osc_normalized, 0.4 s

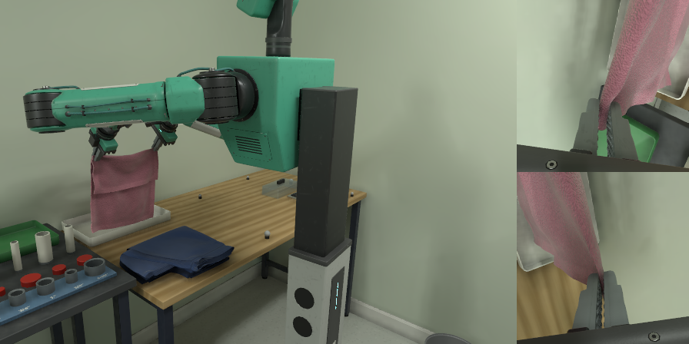R 700 -83 340, 64 -3 -77, 77 -5 64, 4. L 718 179 346, 64 -5 -77, -77 5 -64, 9. Base. Camera -574 985 702, 55 -79 -27, -81 -58 3

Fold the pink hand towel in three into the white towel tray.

[0.084, -0.007, -0.208, 0.005, -0.007, -0.002, 0.97, 0.083, -0.005, -0.202, -0.006, -0.017, -0.002, 0.91, 0.000, 0.000, 0.000]
